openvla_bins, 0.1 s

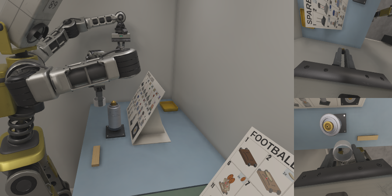R -227 15 912, -1 93 36, 36 34 -87, 53. L -159 -275 1186, -1 93 36, -98 6 -17, 10. Base. Camera 1397, 1 -93 -35

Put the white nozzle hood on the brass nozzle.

141 121 137 128 121 125 100 128 128 128 128 128 128 0 128 128 128
